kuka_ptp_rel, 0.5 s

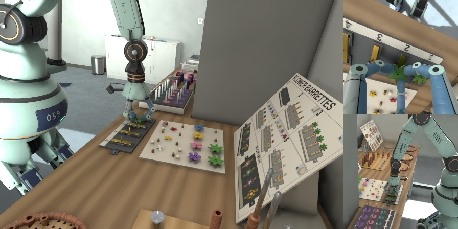R joints -10 28 128 -7 15 -66, 347 70 36, 1 0 -100, 13 99 0, 28, tips 0 -25 133, 13 8 133, -21 13 133. Torso joints 250. Base. Camera 626 -591 383, -19 89 -41, 97 25 8

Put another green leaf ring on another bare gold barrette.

PTP_REL {A1 0.04, A2 0.18, A3 0.07, A4 -0.10, A5 -0.25, A6 0.06}
GRIP(13.1)
